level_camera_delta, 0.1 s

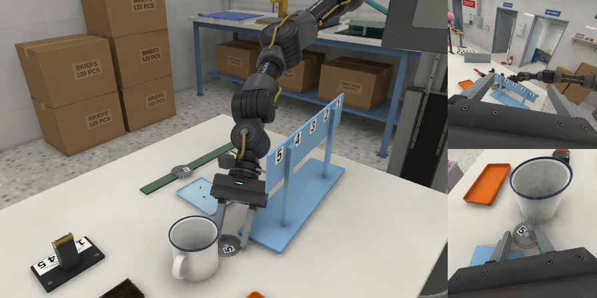R 2 479 496, -23 68 -70, -95 0 32, 46. L 506 61 539, -97 7 24, 24 -7 97, 110. Camera 496, -1 49 87, 100 2 0

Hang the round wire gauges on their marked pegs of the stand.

R500499501500500499500 L499500500
